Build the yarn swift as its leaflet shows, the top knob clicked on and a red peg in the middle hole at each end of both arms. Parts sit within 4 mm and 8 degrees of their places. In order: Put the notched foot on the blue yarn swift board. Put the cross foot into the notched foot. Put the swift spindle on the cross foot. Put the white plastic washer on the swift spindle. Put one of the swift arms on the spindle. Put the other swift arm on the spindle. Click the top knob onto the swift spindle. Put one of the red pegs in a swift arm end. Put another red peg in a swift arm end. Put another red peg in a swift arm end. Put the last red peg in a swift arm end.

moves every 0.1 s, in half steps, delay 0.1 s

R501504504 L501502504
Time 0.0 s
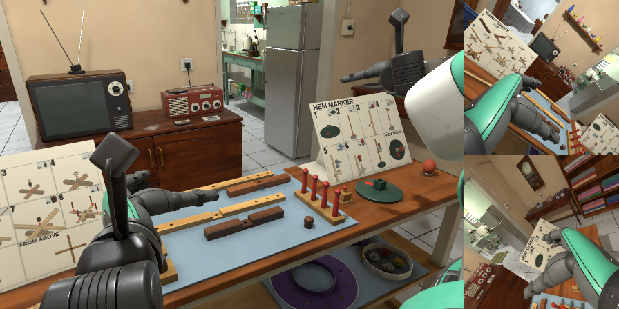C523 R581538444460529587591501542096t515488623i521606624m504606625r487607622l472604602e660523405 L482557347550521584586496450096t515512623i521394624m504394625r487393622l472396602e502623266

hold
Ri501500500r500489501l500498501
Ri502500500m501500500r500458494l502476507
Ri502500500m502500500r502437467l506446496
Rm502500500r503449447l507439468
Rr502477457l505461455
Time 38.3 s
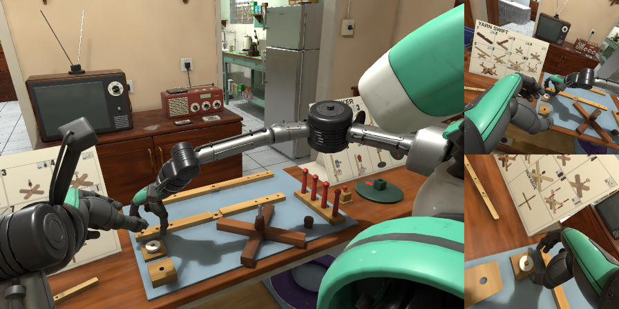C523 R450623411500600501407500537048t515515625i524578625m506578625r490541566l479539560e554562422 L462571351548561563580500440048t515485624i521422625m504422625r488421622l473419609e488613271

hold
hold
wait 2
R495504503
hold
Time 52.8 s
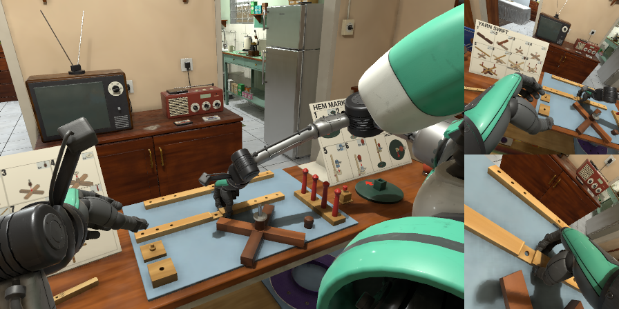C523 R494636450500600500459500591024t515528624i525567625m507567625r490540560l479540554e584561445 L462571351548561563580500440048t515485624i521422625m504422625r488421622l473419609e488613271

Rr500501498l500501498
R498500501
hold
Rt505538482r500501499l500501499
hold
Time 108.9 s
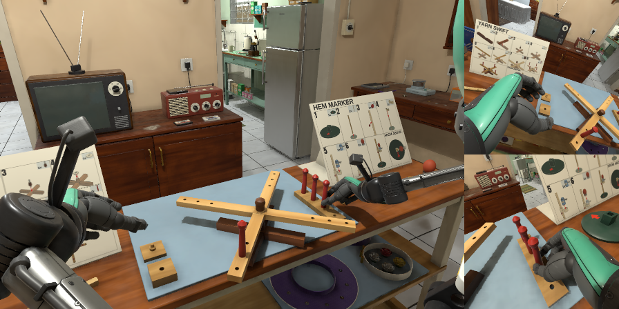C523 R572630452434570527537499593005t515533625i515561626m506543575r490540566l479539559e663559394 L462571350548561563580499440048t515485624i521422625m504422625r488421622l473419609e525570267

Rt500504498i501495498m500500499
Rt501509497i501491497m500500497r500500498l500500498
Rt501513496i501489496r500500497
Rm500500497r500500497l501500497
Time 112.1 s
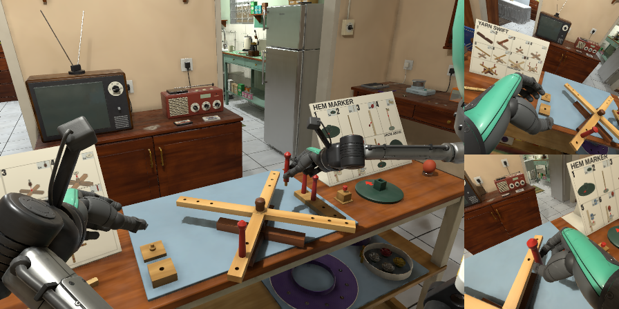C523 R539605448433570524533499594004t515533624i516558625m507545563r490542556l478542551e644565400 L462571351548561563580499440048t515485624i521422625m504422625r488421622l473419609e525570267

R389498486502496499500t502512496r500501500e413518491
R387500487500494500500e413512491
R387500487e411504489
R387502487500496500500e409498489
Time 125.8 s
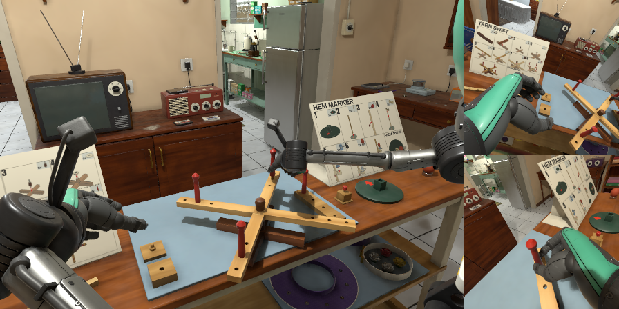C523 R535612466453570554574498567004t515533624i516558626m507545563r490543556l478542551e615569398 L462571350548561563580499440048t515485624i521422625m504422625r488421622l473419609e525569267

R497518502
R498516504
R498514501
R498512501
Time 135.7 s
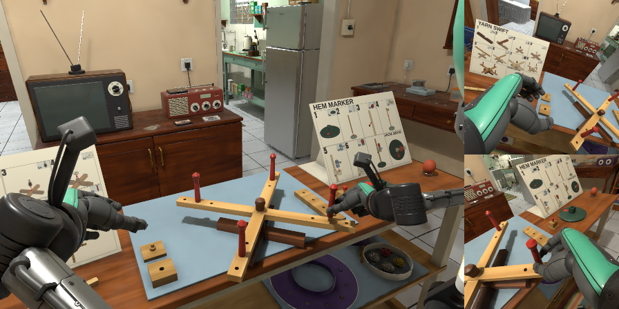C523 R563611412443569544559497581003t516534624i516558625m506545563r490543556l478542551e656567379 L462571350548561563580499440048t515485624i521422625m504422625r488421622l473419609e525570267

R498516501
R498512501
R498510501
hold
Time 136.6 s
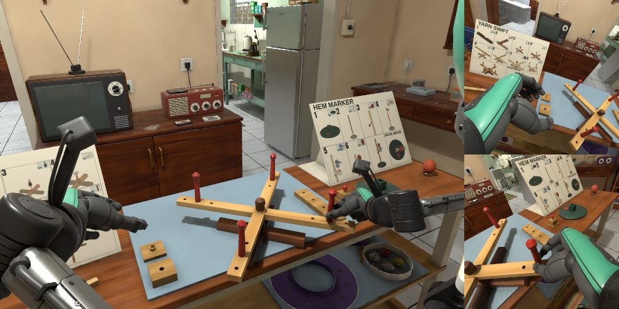C523 R563614412443569544558497581003t516534624i516558625m506545563r490543556l478542551e656567379 L462571350548561563580499440048t515485624i521422625m504422625r488421622l473419609e525570267

R494502492
R494502492
R495502493
hold
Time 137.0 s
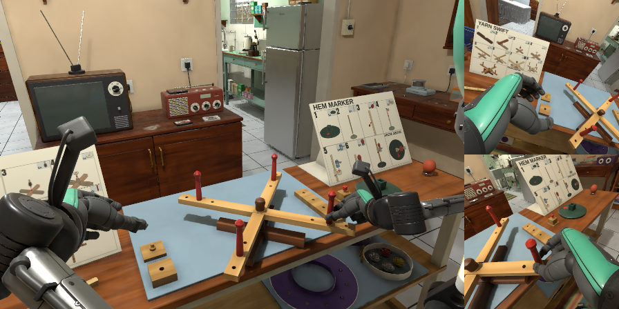C523 R562614410443569544559497581003t516534624i516558625m506545563r490543556l478542551e655568378 L462571350548561563580499440048t515485624i521422625m504422625r488421622l473419609e525570267

R497504500
R498504504
R499504506
R500502507
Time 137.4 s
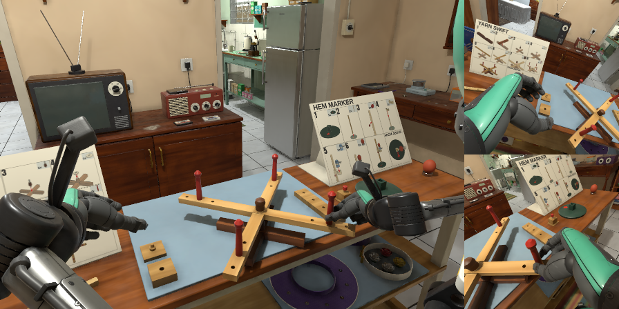C523 R562614410443569544559497581003t516534624i516558625m506545563r490543556l478542551e655568377 L462571350548561563580499440048t515485624i521422625m504422625r488421622l473419609e525570267

hold
Ri501490497
R500504503
hold
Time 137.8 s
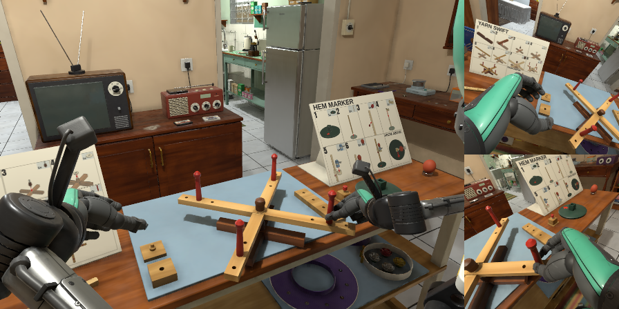C523 R563614411443569544558497581003t516534624i516559625m506545563r490543556l478542551e655568378 L462571350548561563580499440048t515485624i521422625m504422625r488421622l473419609e525570267

hold
hold
R497502500
R495502496
R495504493
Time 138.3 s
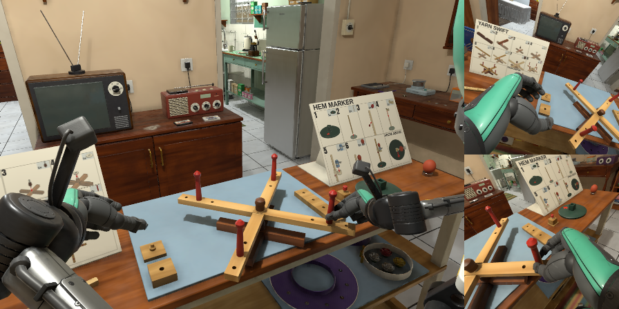C523 R563614411443569544558497581003t516534624i516559626m506545563r490543556l478542551e655568378 L462571350548561563580499440048t515485624i521422625m504422625r488421622l473419609e525570267

R495504493
hold
hold
R499504506
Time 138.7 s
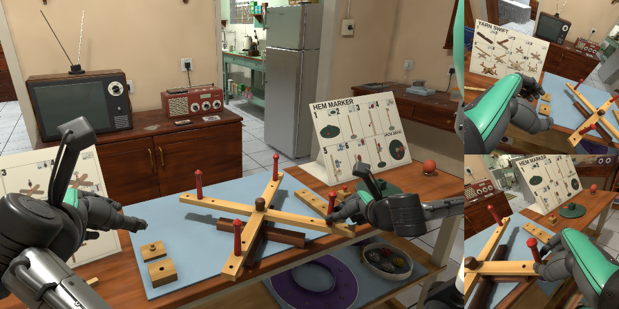C523 R562614409443569544559497581003t516534624i516559626m506545563r490543556l478542551e655568377 L462571350548561563580499440048t515485624i521422625m504422625r488421622l473419609e525570267

R500504507e511492509
R500502510
R500502510
R500504507
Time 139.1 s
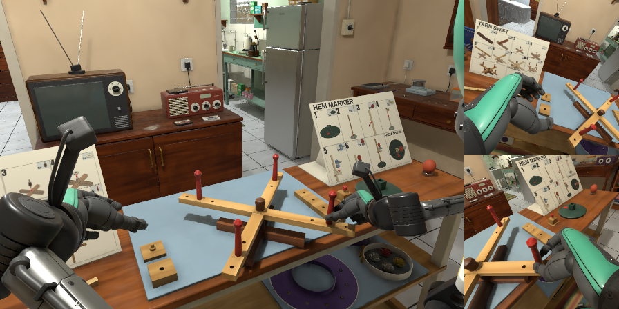C523 R562614410443569544559497581003t516534624i516559626m506545563r490543556l478542551e655568378 L462571350548561563580499440048t515485624i521422625m504422625r488421622l473419609e525570267

hold
hold
hold
hold
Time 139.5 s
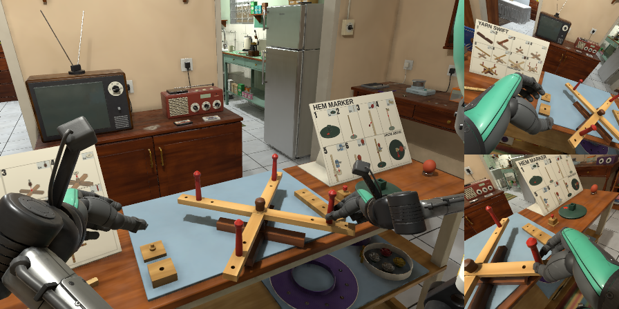C523 R563614411443569544558497581003t516534624i516559626m506545563r490543556l478542551e655568379 L462571350548561563580499440048t515485624i521422625m504422625r488421622l473419609e525570267

Rt501506498i501494498
Rt499500500i500499500
Rt500499500i500501500
Rt500499500i500502500
Rt501498500i500502500
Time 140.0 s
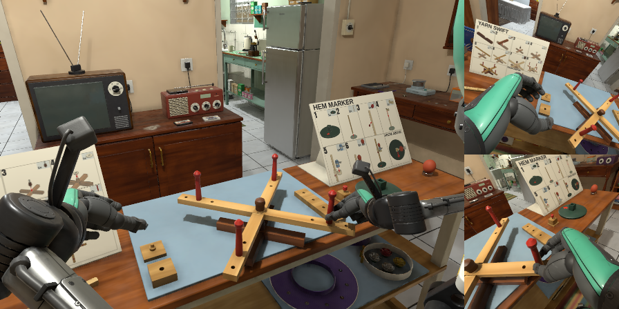C523 R563614411443569544558497581005t515533624i516560626m506545563r490543556l478542551e655568379 L462571350548561563580499440048t515485624i521422625m504422625r488421622l473419609e525570267

Rt500497500i499503500
Rt500496500i499505500m500499504r500499504l501498502
Rt500498500l501498503
Rt500499500i500502500m500499508r500498507l501498506
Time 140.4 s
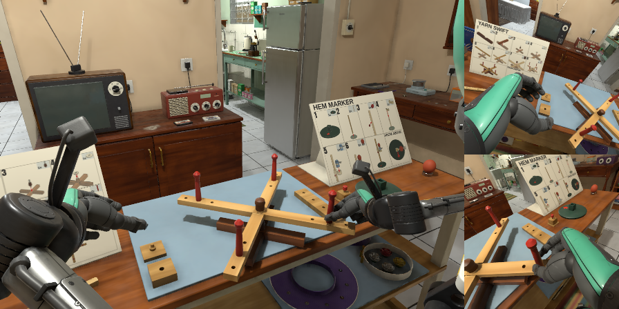C523 R563614411443569544558497581010t515530624i515563626m506545563r490543557l478541552e655568379 L462571350548561563580499440048t515485624i521422625m504422625r488421622l473419609e525570267

Rm500500505
Rm500501504r500501503l500499503
Rm500500502r500500502l500500502
Rm500500502r500500502l500500502
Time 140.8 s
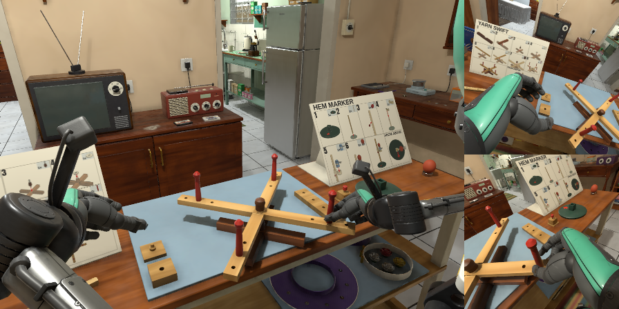C523 R563614411443569544558497581012t515529624i515566626m506544571r490541563l479539557e655568379 L462571350548561563580499440048t515485624i521422625m504422625r488421622l473419609e525570267

Rm500500502r500499502
Rm500500502
R500498500t500495500i500504499
R505488497t500491500i500509499m500500501
R511474492i500508500m500500501
R520458486
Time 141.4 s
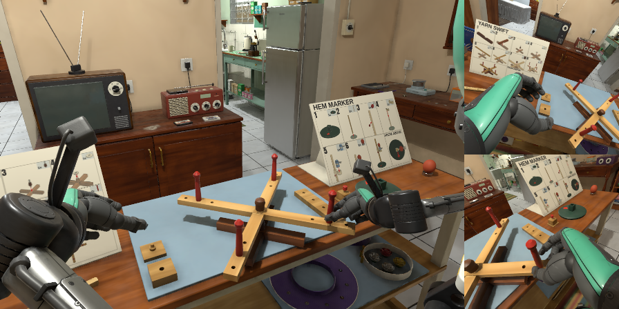C523 R563612410443569544559497581018t515524624i515569625m506544574r490541566l479539559e656567379 L462571351548561563580499440048t515485624i521422625m504422625r488421622l473419609e525570267

R526440484
R528426480
R526422481e538474502
R523426484e535478497
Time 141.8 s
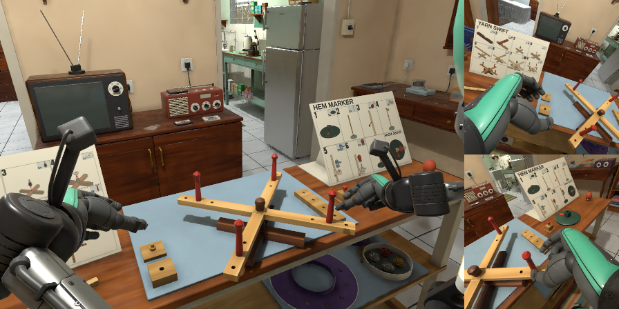C523 R568600407443569544558497581025t515520624i515574626m506544574r490541566l479539559e662564378 L462571350548561563580499440048t515485624i521422625m504422625r488421622l473419609e525570267

R516440488e530482481
R510460493e526486471
R505478497e519488479
R500492500e515490490
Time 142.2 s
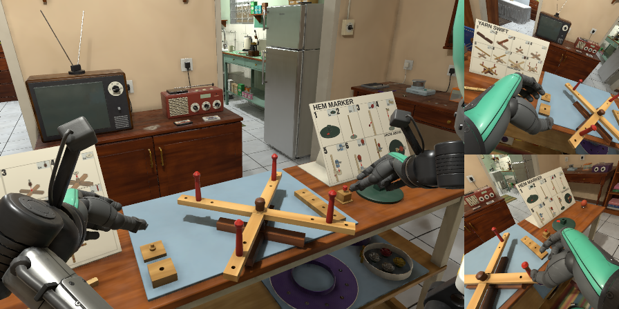C523 R572587404443569543558497581025t515520624i515574626m506544574r490541566l479539559e666562375 L462571351548561563580499440048t515485624i521422625m504422625r488421622l473419609e525570267

hold
hold
hold
hold
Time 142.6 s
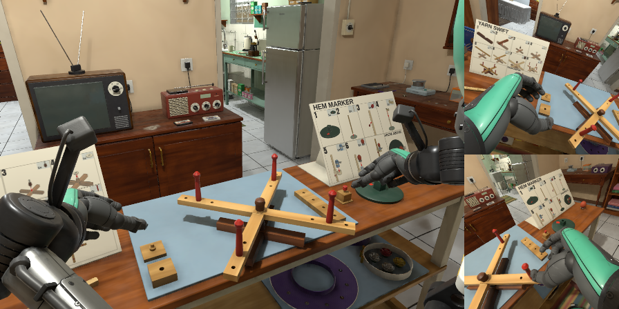C523 R573586404443569544559497581025t515520624i515574626m506544574r490541566l479539559e666561374 L462571350548561563580499440048t515485624i521422625m504422625r488421622l473419609e525570267

hold
hold
hold
hold
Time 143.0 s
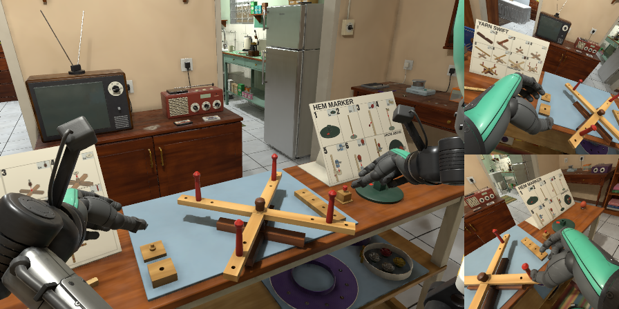C523 R573586404443569544559497581025t515520624i515574626m506544574r490541566l479539559e666561374 L462571350548561563580499440048t515485624i521422625m504422625r488421622l473419609e525570267

hold
hold
hold
hold
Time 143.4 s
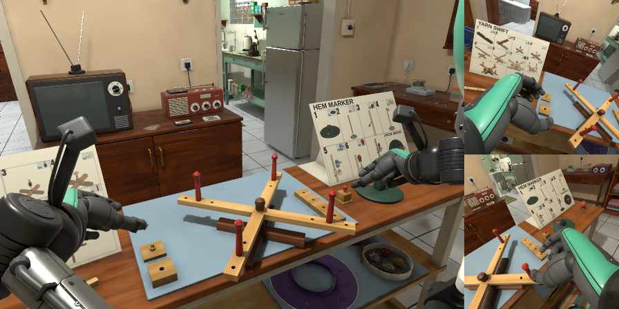C523 R572586404443569544559497581025t515520624i515574626m506544574r490541566l479539559e666561374 L462571350548561563580499440048t515485624i521422625m504422625r488421622l473419609e525570267

done
